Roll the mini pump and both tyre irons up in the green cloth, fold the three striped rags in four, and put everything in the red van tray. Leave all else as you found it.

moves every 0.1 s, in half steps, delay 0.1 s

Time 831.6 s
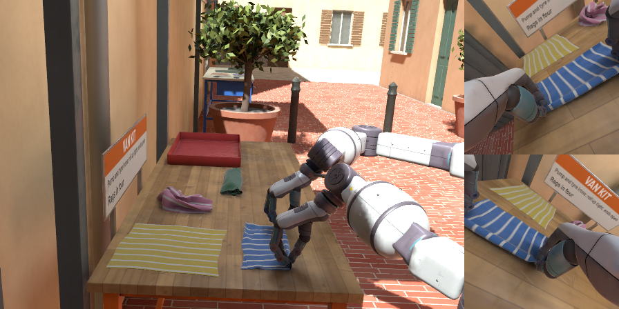C515 R546648593497600500400497500002t521548652i530570654m506570654e634601693 L546648534496600501600504501002t522452653i530430654m506430654e623611429

R510498497t500496500i500503500m500502500 L508500499t500503500i500498500m500499500
R511500499t500495500i500504500m500504500 L510500500t500504500i500496500m500497500
R512500501t500499500i500501500m500501500 L512500501t500501500i500499500m500499500
R514498501t500496500i500504500m500504500 L514498501t500504500i500496500m500495500
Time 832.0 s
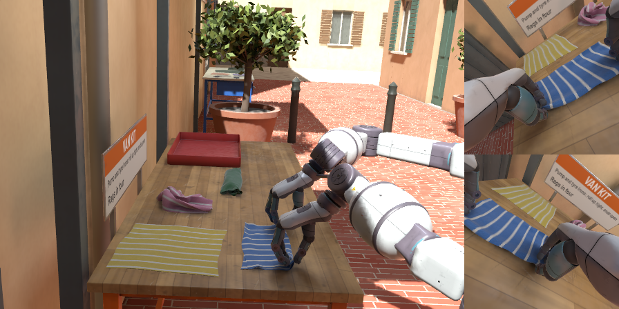C515 R548648593497600500400497500013t521541653i530575654m506575654e634602694 L548648534496600501600504501012t522458653i530426655m506426655e623612429

R517496501t500498500i500502500m500502500 L517496501t500501500i500499500m500499500
R516492500t500495500i500505500m500505500e507490508 L517492501500502500500t500504500i500496500m500496500
R511488499500496500500t500498500i500501500m500502500 L513488500500504500500t500501500i500499500m500499500
R504478498500486500500t500496500i500504500m500504500 L503480500498514499500t500504500i500496500m500496500
